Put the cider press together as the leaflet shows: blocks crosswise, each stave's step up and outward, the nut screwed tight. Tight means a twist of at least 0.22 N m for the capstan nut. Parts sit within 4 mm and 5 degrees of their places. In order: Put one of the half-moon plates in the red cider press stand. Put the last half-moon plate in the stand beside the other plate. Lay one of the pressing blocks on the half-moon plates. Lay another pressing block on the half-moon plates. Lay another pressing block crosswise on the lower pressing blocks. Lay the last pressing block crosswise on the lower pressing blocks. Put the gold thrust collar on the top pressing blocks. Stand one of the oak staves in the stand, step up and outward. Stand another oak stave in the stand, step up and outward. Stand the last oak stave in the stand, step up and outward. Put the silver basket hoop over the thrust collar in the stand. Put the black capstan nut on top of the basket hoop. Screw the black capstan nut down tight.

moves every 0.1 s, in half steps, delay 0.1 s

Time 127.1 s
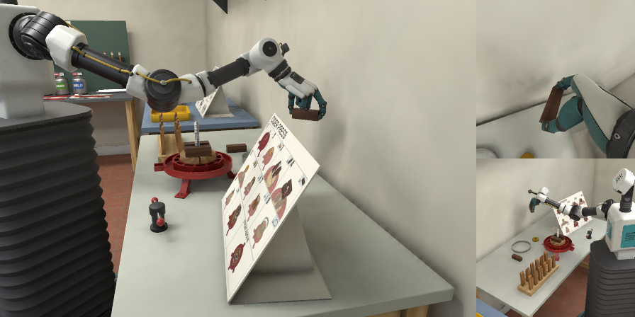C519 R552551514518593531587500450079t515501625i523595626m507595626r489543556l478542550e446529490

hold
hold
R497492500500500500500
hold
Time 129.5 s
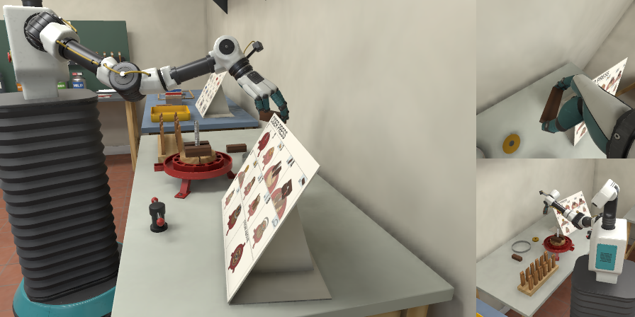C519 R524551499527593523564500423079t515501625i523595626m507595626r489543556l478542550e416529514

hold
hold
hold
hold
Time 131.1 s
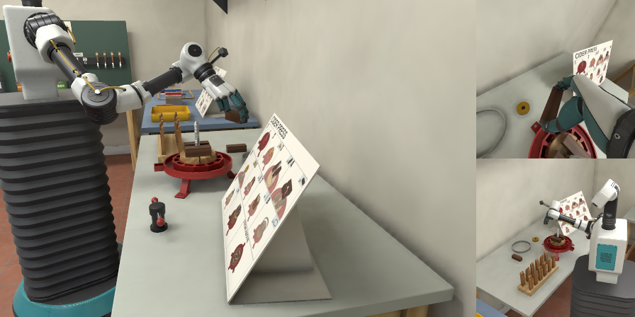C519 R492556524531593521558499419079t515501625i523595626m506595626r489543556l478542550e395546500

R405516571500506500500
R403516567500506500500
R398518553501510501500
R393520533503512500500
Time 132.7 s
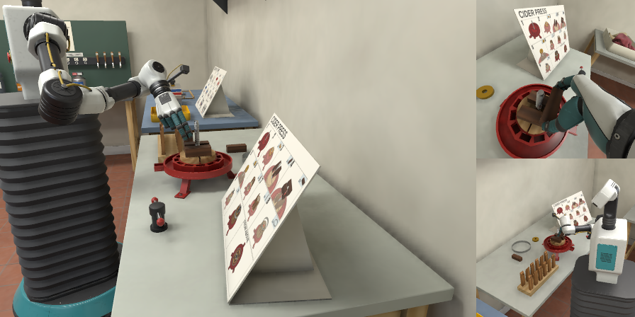C519 R457569518537593509524500403079t515501625i523595626m506595626r489543556l478542550e380537480

hold
R510512507500500503500
R514526512498502504500
R510532513
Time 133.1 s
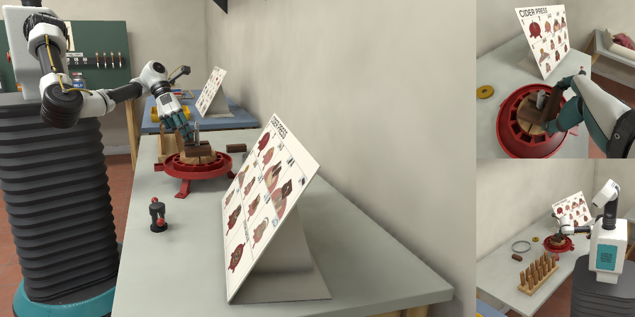C519 R458572519535593509523500403079t515501625i523595626m506595626r489543556l478542550e378547487

R503524509
R498512504
R497502503500500500500
hold
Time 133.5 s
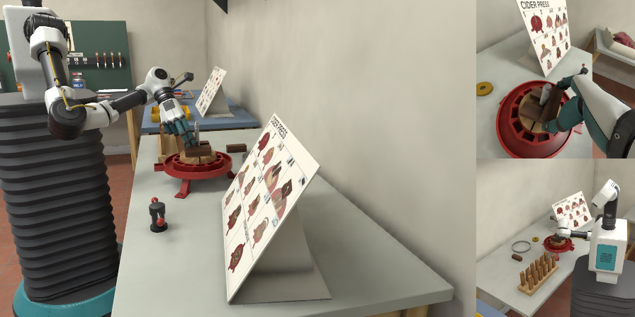C519 R459575519535593508523500403079t515501625i523595626m506595626r489543556l478542550e376552492

R500500503
Rt500513501i500494501m500493500
Rt500504500i500498500m500498500
Rt500499500i500501500m500501500
Rt500497500i500503500m500503500
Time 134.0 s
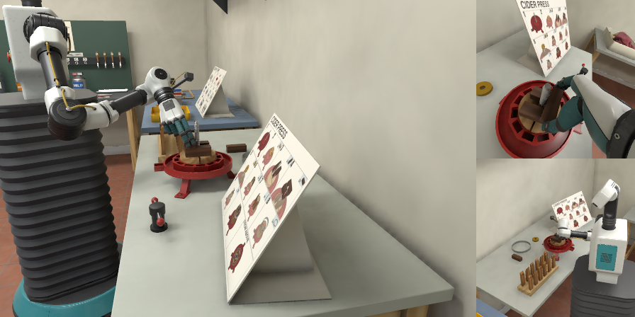C519 R459575519535593508523500403081t515500624i524596626m506596625r489543556l478542550e376553492

Rt500495500i500504500m500505500
Rt500492499i500506499m500507500r500499504l501498504
Ri500504500m500505500l500499503
Rr500498507l501498506
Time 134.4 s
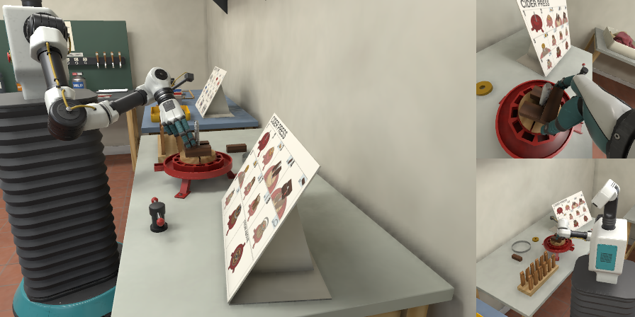C519 R459575519535593508523500403096t515492624i524602625m506603626r490542559l478540553e376553492

Rr500500504l500499503
Rr500500504
Rl500500502
Rr500500502
R499494501
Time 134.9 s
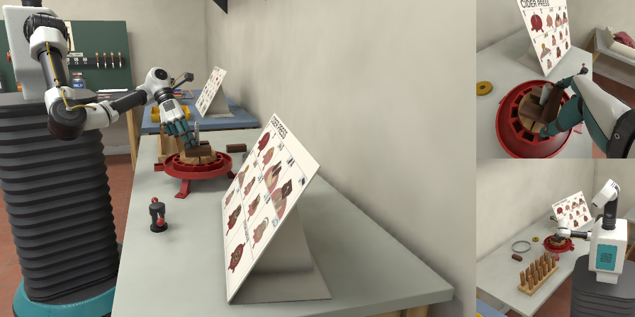C519 R459575519535593508523500403096t515491624i524603625m506603626r490541564l478539557e376553492

R496478501r500499501l501500502
R493460501r500499501
R500450506500494500500
R512446513499488501500i500501500
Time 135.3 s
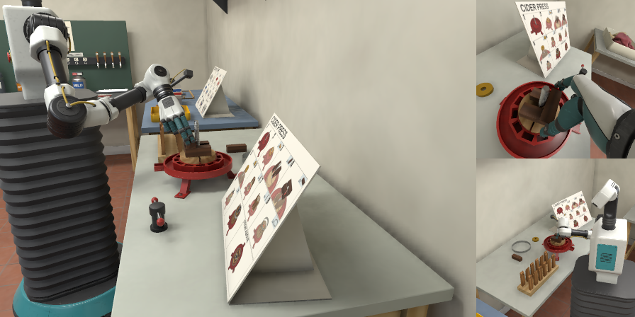C519 R458572519535593508523500403096t515491624i524603625m506603626r490540565l479539559e378549489

R532448528498476504500
R546454539498468504500
R543470542498468504500
R530486538497476503500
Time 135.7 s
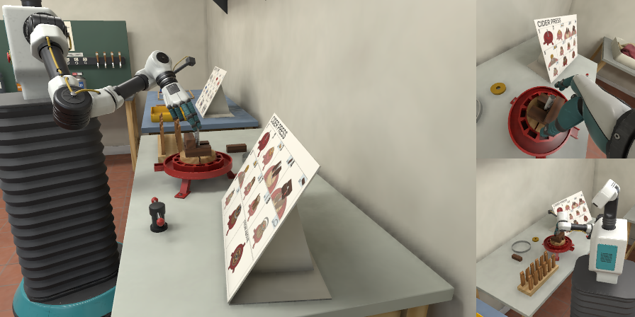C519 R465561525531594513540500408096t515491624i524602625m506603626r490540566l479539560e386545490

R523496533499478501500
R522498535499480501500
R520504536499480501500
R519512540499480501500
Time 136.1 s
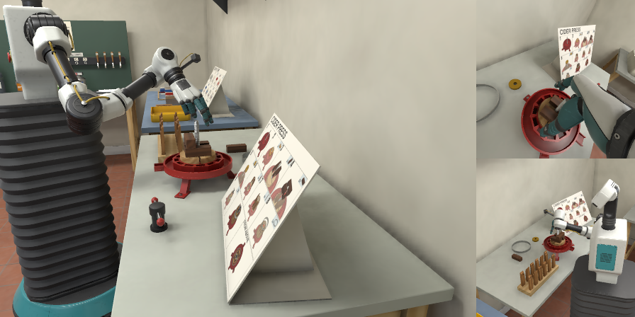C519 R470560531526595516554500416096t515491624i524602626m506603626r490540566l479539560e387553501

R516516540499478501500
R516516540499480501500
R516516540499480501500
R514518541497480500500
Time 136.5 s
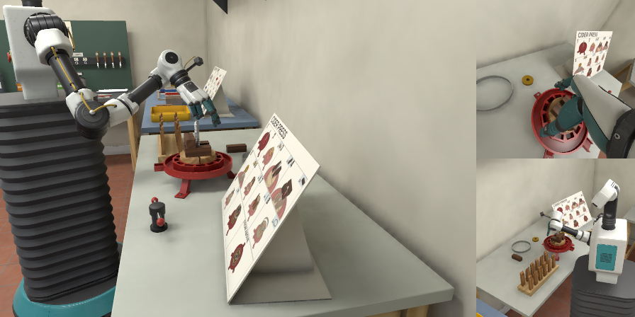C519 R473564538523596519565500424096t515491624i524602626m506603626r490540566l479539560e387557509

R514518541497480500500
R514518541499480501500
R516518540499480501500
R516520540499478501500
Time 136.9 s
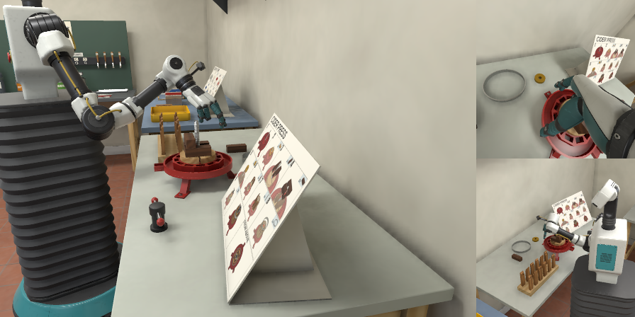C519 R477568548518596521576500435096t515491624i524602626m506603626r490540566l479539560e387562521

R514520541499478501500
R514518541497480500500
R514518541497480500500
R514516541497480500500
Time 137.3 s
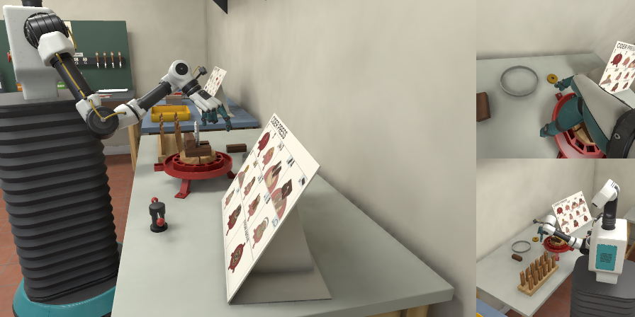C519 R480573556514597521585499447096t515491624i524602626m506603626r490540566l479539560e387564529

R513518540497480503500
R514518541497480503500
R514518541497478500500
R516518540497478500500
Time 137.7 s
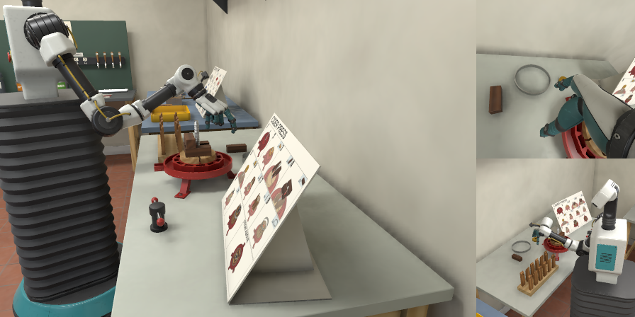C519 R483578564509597521592500460096t515491624i524602626m506603626r490540566l479539560e388564536

R513518540497480500500
R513518540497480500500
R513518540497480500500
R515518539497480500500
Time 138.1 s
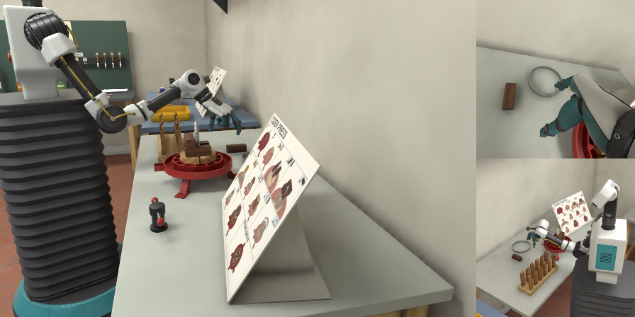C519 R487582572505598519597500475096t515491624i524602626m506603626r490540566l479539560e390563542

R514518541499480499500
R514518541499480499500
R513518543497480500500
R513518540497480500500
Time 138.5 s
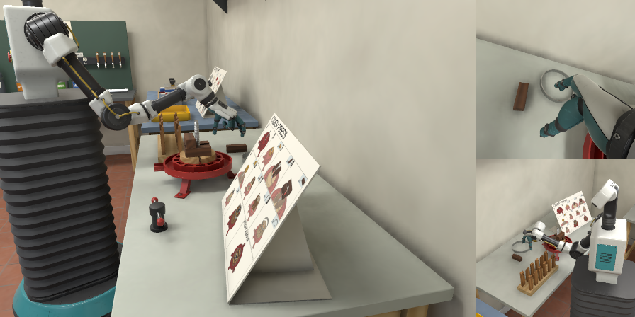C519 R490587581503598518599499489096t515491624i524602626m506603626r490540566l479539560e392562549

R513518540497478500500
R514520541497478500500
R520530553497474500500
R524538563496468498500
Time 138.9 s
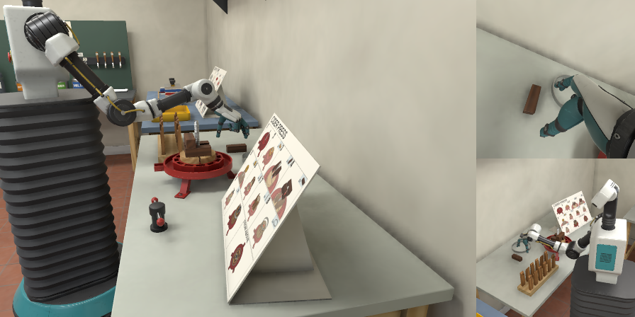C519 R493592589499599516600500505096t515491624i524602626m506603626r490540566l479539560e395558555

R518536554496472498500
R510526537497482497500
R504514518
R500502506
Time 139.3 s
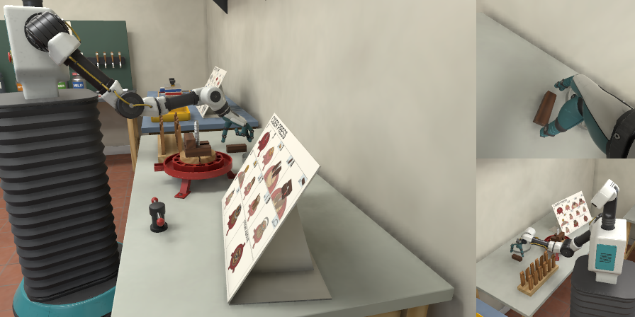C519 R497599599497599513598500521096t515491624i524602626m506603626r490540566l479539560e399554561

R497496500500500500500
hold
hold
R496510498
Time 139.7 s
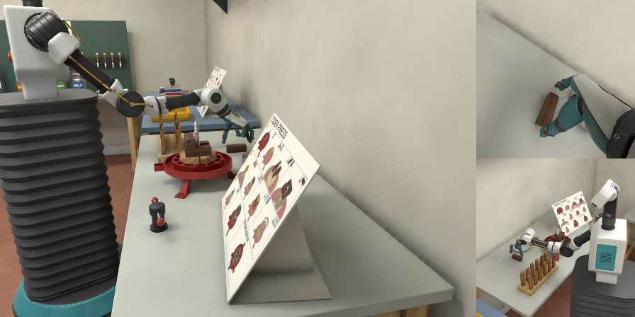C519 R497600599497599513597500522096t515491624i524602626m506603626r490540566l479539560e399554561

R496522498500498500500
R494530497
R497524500
R497514500
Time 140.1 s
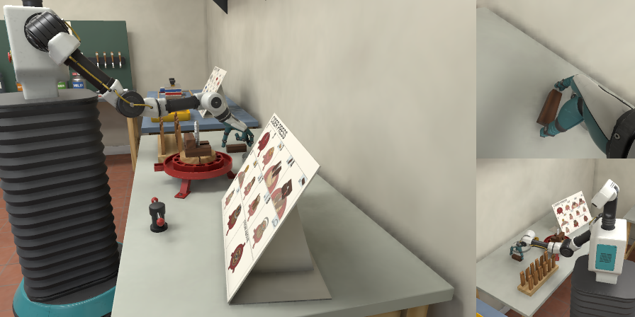C519 R497605599497599514597500523096t515491624i524602626m506603626r490540566l479539560e399554561

hold
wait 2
Rt500508501i500490500m500489500
hold
Ri500491499m500490499
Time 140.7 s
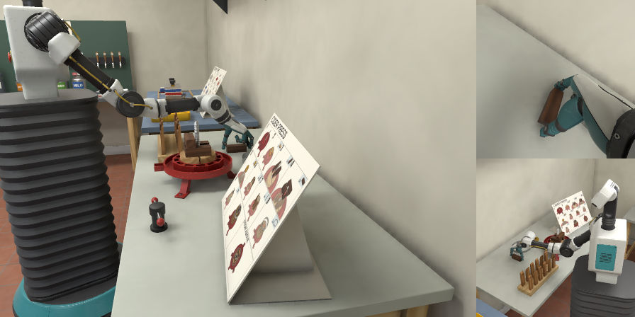C519 R497606599497599514597500523087t515495624i524596626m506597626r490540566l479539560e399554561

Rt500501500i500503499m500501500
Rt500508501i500500501m500499500l500500499
Rt500515502i500496501m500495500r500500497l500500497
Rt500518501i499492501m500491499l501500497
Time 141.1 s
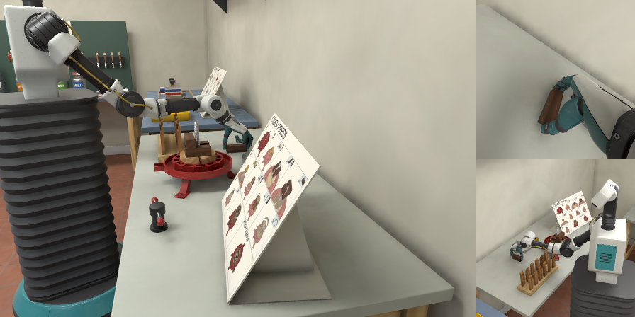C519 R497606599497599513597500523082t515499625i524595626m506595625r490540566l478539559e399554561

Rm500490500r500500497
Rt501516501i499492501m500489500r500500497l501501498
Rl501500498
Ri500492501r500500497l500500498
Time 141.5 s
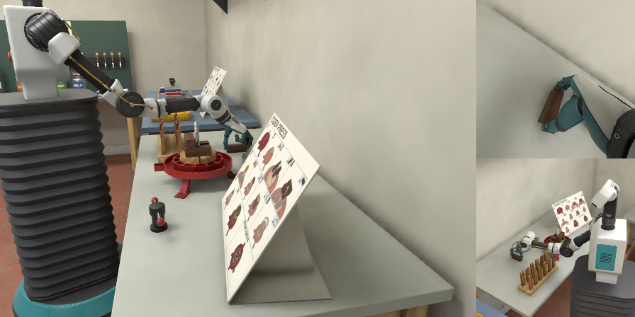C519 R497606599497599514597500523079t515500625i523594626m506594625r490540561l479540555e399554561

Rt500517501r500501497l500500498
hold
Rm500491499r500501497l500501498
R497486500
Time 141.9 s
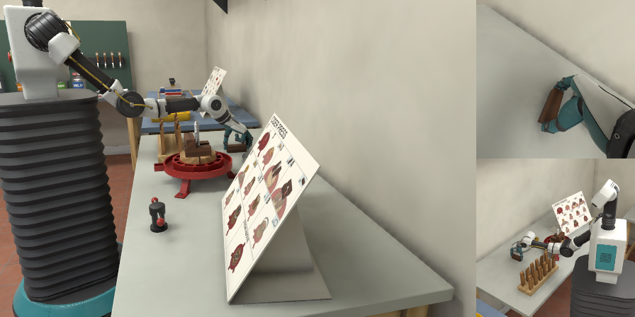C519 R497606599497599514597500523079t515500625i524594626m506594626r490541558l478540553e399554561

R497470500
R494446494500494500500r500501499l500501499
R488426484499484501500
R484410474497472503500
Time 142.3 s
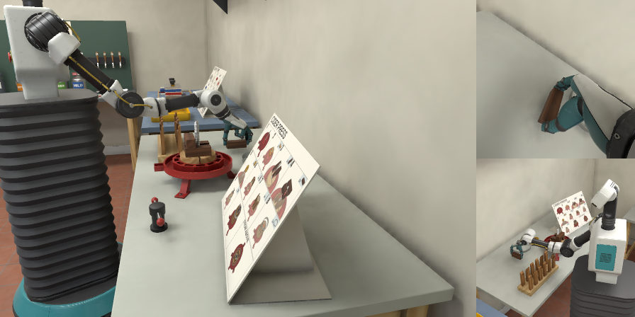C519 R496599598496599513597500526079t515500625i524594626m507594625r490542557l478541552e399554560

R481408471496466504500r500502499
R480408467494464503500
R480410467494462503500
R480410467494462503500
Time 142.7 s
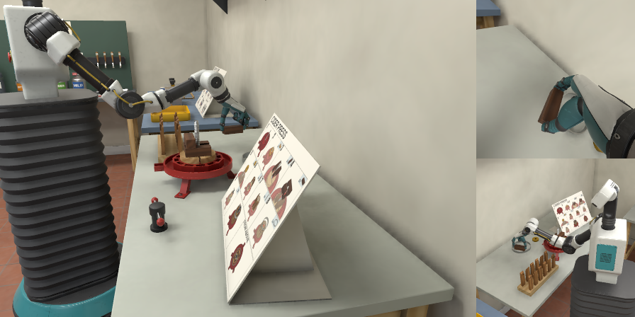C519 R492580591492599508587503550079t515500625i524594626m507594625r490543556l478542551e403553550

R480408467494462503500
R478406465494462503500
R477408467494462503500
R478410468496464501500
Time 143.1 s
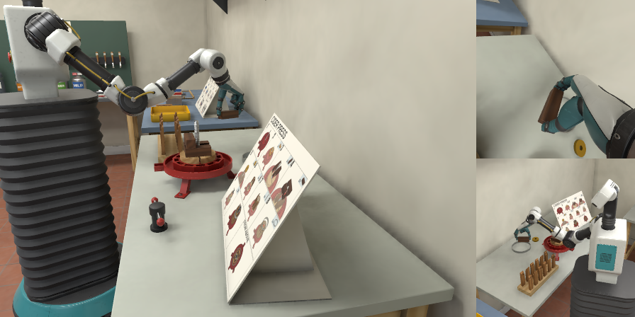C519 R488562583490599501570507571079t515500625i524594626m507594625r490543556l478542551e410547543

R480416470496466501500
R484430474496472501500
R488450481499480501500
R492468488499486501500
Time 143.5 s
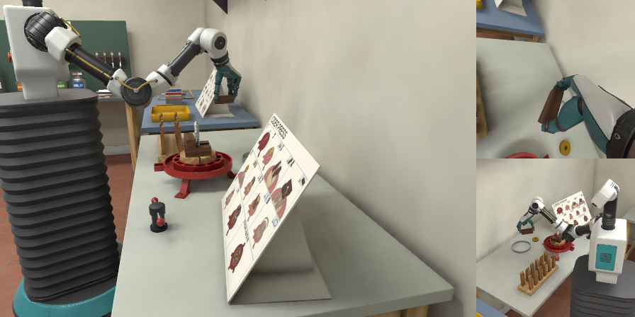C519 R485548578490599496555509583079t515500625i524594626m507594625r490543556l478542551e415540539

hold
hold
hold
R496496501
hold
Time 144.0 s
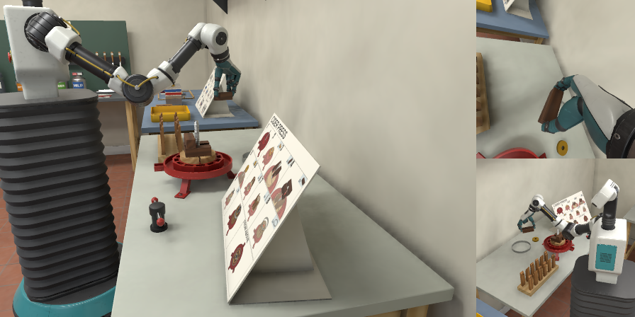C519 R485547577489599495552510585079t515500625i524594626m507594625r490543556l478542551e416539538

B499499501
B497496503
B495493506
B492491508
B490488510
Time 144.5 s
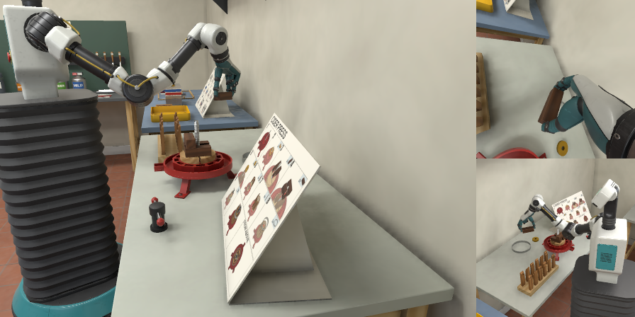C519 R485547577489599495551510585079t515500625i524594626m507594625r490543556l478542551e416539536

B488485512
B485482515
B483480517
B482478519
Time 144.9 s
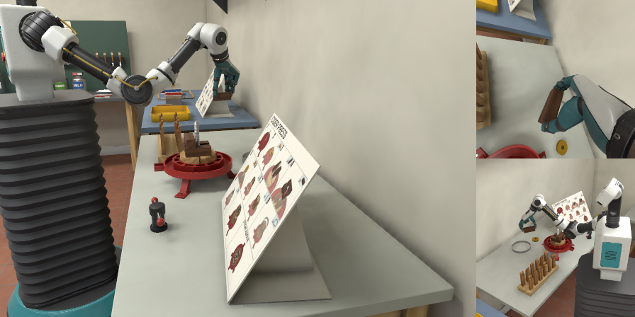C519 R484547575490599495548510587079t515500625i524594626m507594625r490543556l478542551e416539531

B480475520
B478473522
B476470524
B475469526
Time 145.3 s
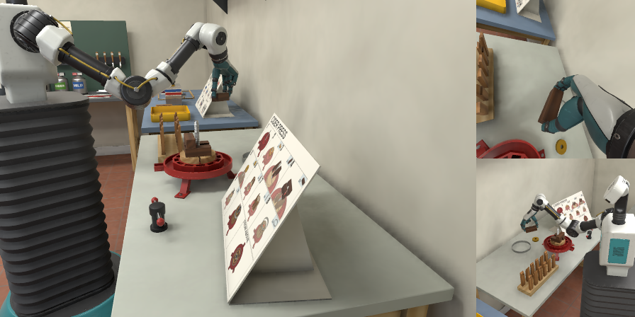C519 R482547571490599494543510590079t515500625i524594626m507594625r490543556l478542551e418539523

B474467527
B473465529
B471464530
B470463531
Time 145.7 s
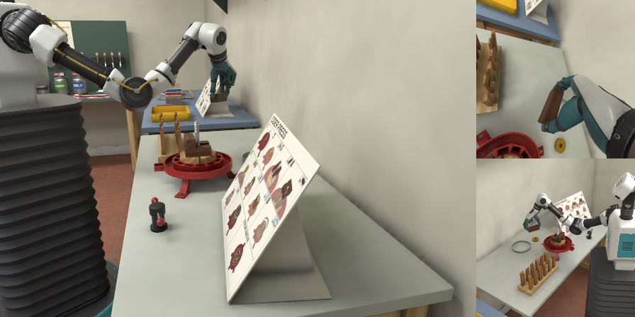C519 R481547567490599493535510593079t515500625i524594626m507594625r490543556l478542551e420539514

B470462531
B469460532
B468459533
B468459533
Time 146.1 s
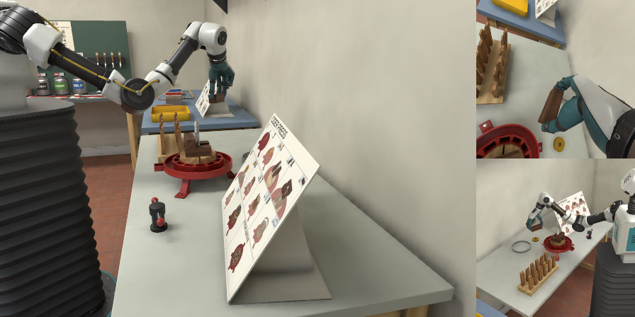C519 R479547561491599493527510596079t515500625i524594626m507594625r490543556l478542551e424539503

B468459533
B468460534
B468459534
B468460533
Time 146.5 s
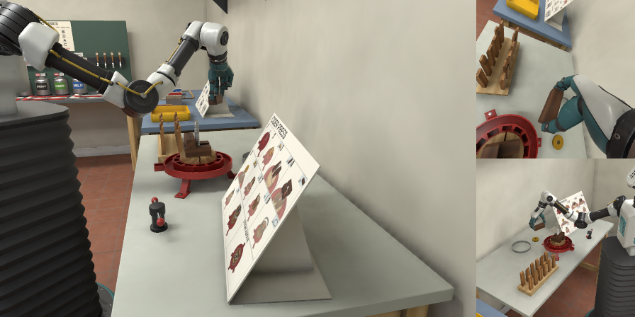C519 R479547555492599492517510598079t515500625i524594626m507594625r490543556l478542551e429539492

B468460532
B469461532
B470462531
B471463531
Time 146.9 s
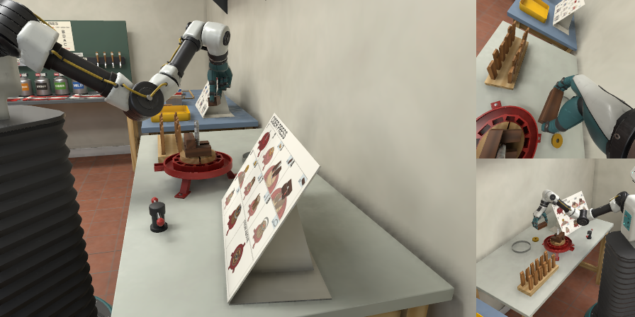C519 R478547550493599491509509599079t515500625i524594626m507594625r490543556l478542551e434539484

B472464530
B473466528
Rt501516500i499493500m499490500 B474467527
B475469525
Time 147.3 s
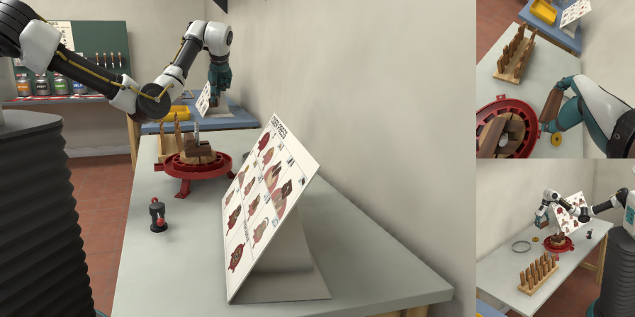C519 R479547544493599490500510600079t515500625i524594626m507594625r490543556l478542551e441539474

B477472523
R497496500 B479474522
B481476521
B482478518
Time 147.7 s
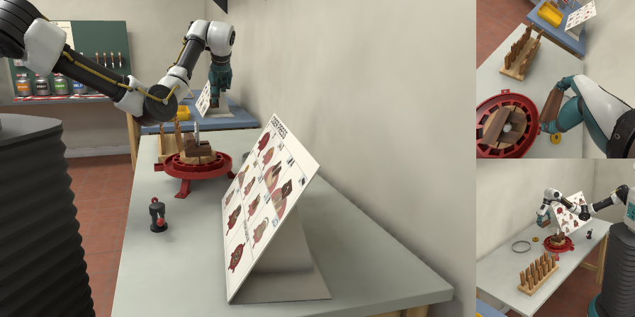C519 R479547540494599490493509599079t516499624i523594625m506593625r490543556l478542551e446539468

B484480516
B486483514
B489486512
Rt499517501i500493501 B491489509
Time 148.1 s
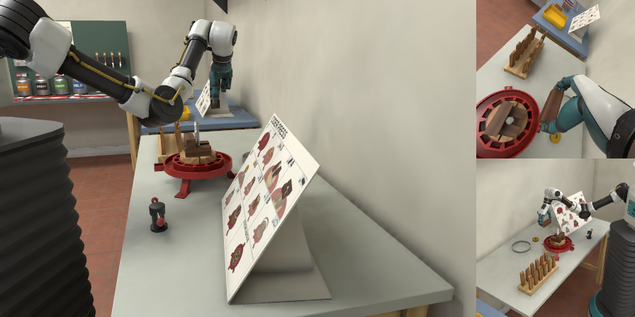C519 R480547537494599490488509599079t516499624i523594625m506593625r490543556l478542551e450539464

B493491507
B495494505
B497497503
hold
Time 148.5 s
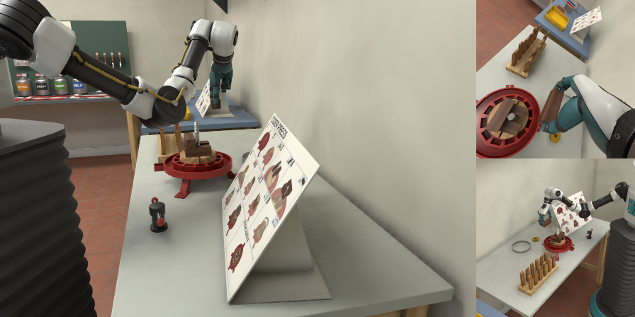C519 R480547536495599490487510599079t515500624i523594626m506594626r490543556l478542551e451539462

hold
hold
hold
hold
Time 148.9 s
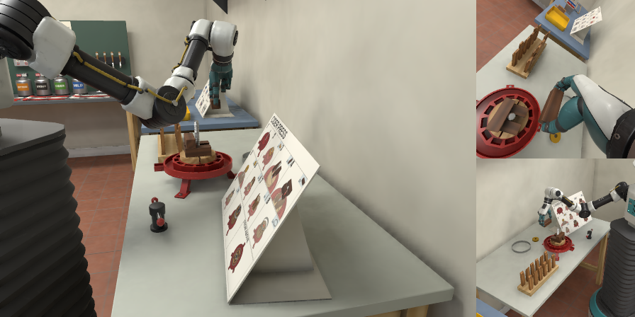C519 R480547536495599490486510599079t515500624i523594626m506594626r490543556l478542551e451539462

R497498497
R496508498e503510500
R497524500e503528500
R497544500e506546500
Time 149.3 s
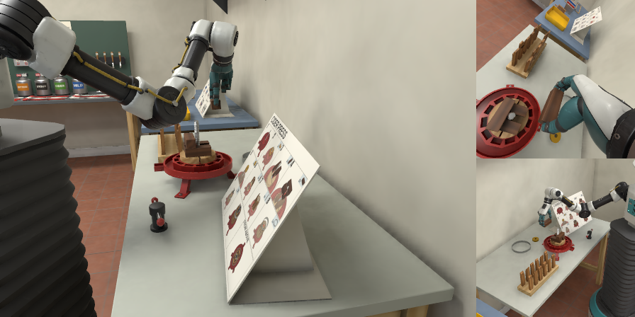C519 R480548536495599490487509599079t515500624i523594626m506594626r490543556l478542551e451541462

R497552500e506554497
R499550499e507552496
R497542497500500500500e509548497
R497538497e510546499
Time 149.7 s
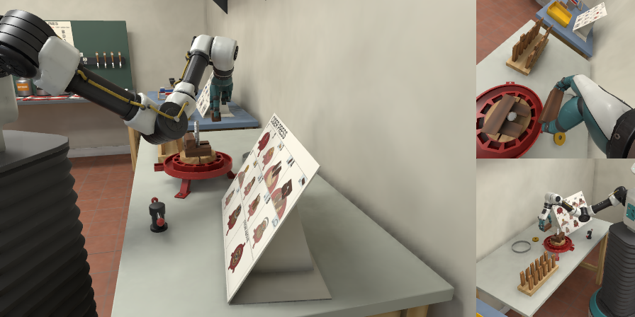C519 R480560536495599490486510599079t515500624i523594626m506594626r490543556l478542551e452552461

R497534497e508546500
R497524497e513540502
Re510524502
R497494500
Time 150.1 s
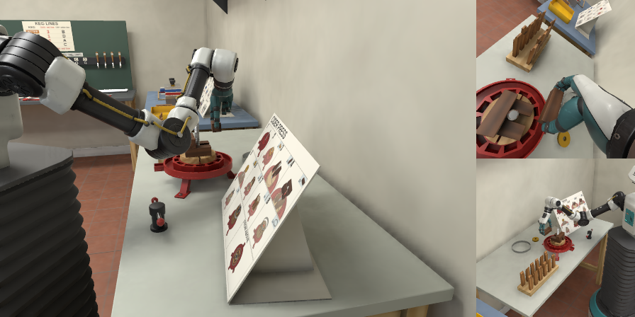C519 R480567536495599489486510599079t515500624i523594626m506594626r490543556l478542551e454561461

hold
hold
hold
R491500484503496503500
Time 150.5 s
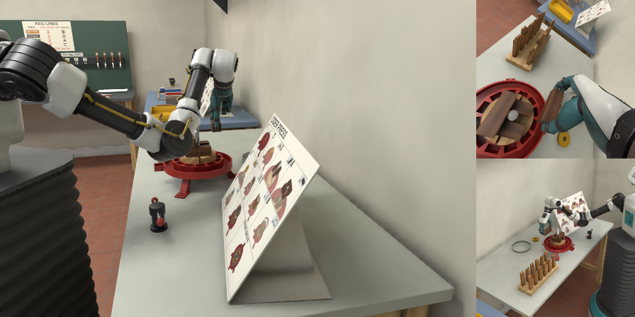C519 R480566536495599490486510599079t515500624i523594626m506594626r490543556l478542551e454560462

R482500467506494506500
R476500446510490507500
R471502437511488512500
R472506444508488512500
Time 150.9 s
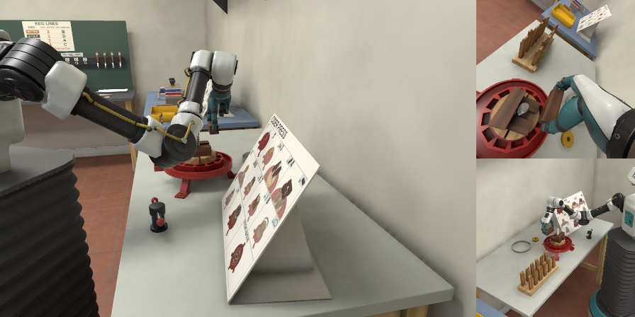C519 R477567529492599494481504598079t515500624i523594626m506594626r490543556l478542551e462561445

R478510463505492509500
R486508483
hold
hold
